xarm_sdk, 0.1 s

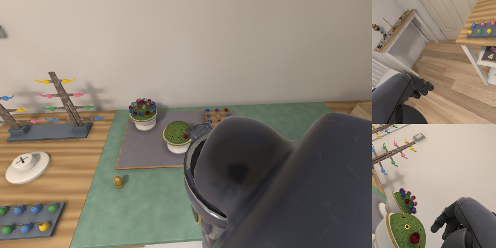R 280 -483 144, 59 -51 -63, 73 1 68, 17, tips 15 24 124, 15 70 125, 6 43 74, -10 40 66, -22 39 59. L 422 444 294, 0 0 -100, -100 0 0, 96, tips 15 12 123, 21 -106 124, 4 -106 125, -13 -107 122, -28 -104 102. Base. Head -60 43. Camera 72 -70 638, 36 -63 -68, -87 -50 0
right.set_servo_cartesian([280.3, -483.0, 143.6, 132.5, 22.2, 68.6])
right.set_gripper_position(152)
right.move_thumb(14.8, 24.4, 124.0)
right.move_index(15.1, 69.6, 125.0)
right.move_middle(6.3, 43.5, 74.3)
right.move_ring(-9.9, 39.9, 65.8)
right.move_little(-21.6, 39.0, 59.1)
left.set_servo_cartesian([422.0, 443.9, 293.7, 179.9, -0.1, -90.0])
left.set_gripper_position(850)
left.move_thumb(15.1, 12.0, 123.1)
left.move_index(21.1, -105.7, 124.2)
left.move_middle(4.0, -106.2, 125.3)
left.move_ring(-12.5, -106.9, 121.5)
left.move_little(-28.1, -104.4, 102.2)
base.move(0.0, 0.0, 0.0)
head.move(-60.2, 43.0)

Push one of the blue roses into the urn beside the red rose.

right.set_servo_cartesian([259.7, -500.4, 147.2, 142.0, 22.2, 70.3])
right.set_gripper_position(155)
right.move_thumb(14.9, 23.9, 124.0)
right.move_index(15.0, 70.0, 125.0)
right.move_middle(6.3, 43.5, 74.4)
right.move_ring(-9.9, 39.8, 65.8)
right.move_little(-21.4, 38.9, 59.1)
left.set_servo_cartesian([422.1, 443.7, 293.7, 179.8, -0.2, -90.0])
base.move(-0.2, -0.1, 0.0)
head.move(-60.0, 43.1)
